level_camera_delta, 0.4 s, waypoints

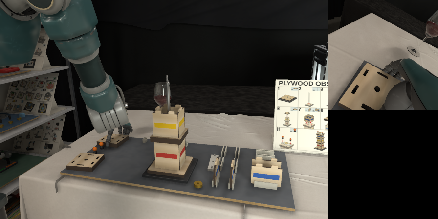R -241 466 1126, -18 97 14, 35 -7 93, 96, tips 20 -18 121, 21 97 125, 3 95 125, -14 95 122, -28 111 98. Base. Camera 498, -1 29 96, 100 5 0

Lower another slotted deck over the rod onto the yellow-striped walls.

R500462501500500500488t493515503i501492501m500485499r501486500l500500500 B500500500
